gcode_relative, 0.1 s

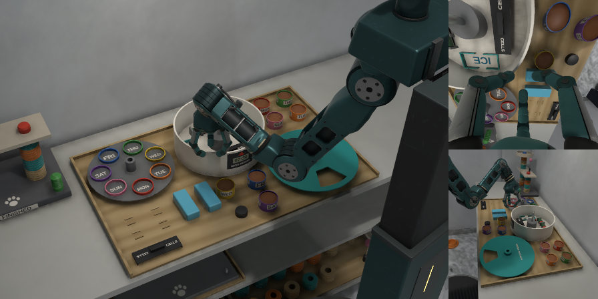R 483 133 139, -1 -1 -100, -78 62 0, 36, tips 0 -27 152, 23 13 152, -22 13 152. Base. Camera -566 960 1333, 57 -48 -67, -64 -77 0

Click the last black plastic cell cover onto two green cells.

G91 G1 X-9.9 Y25.3 Z-1.5 A-0.1 B-0.1 C-0.5 S36.4
